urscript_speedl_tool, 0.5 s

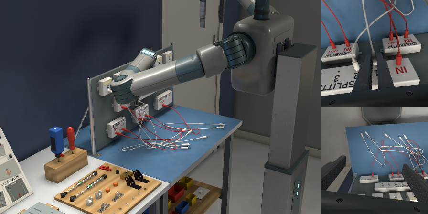R 240 442 2102, -1 100 1, -71 0 -71, 128. L -136 816 2021, -28 94 18, -54 0 -84, 11. Base. Camera 1909, 0 38 92, 100 1 0

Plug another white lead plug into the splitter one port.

speedl(in_tool([0.000, 0.000, 0.000, 0.00, 0.00, 0.00]), a=5) # right
rq_move(0) # right
speedl(in_tool([-0.023, 0.000, 0.006, 0.00, 0.00, 0.00]), a=5) # left
rq_move(255) # left
set_base([0.000, 0.000, 0.000])
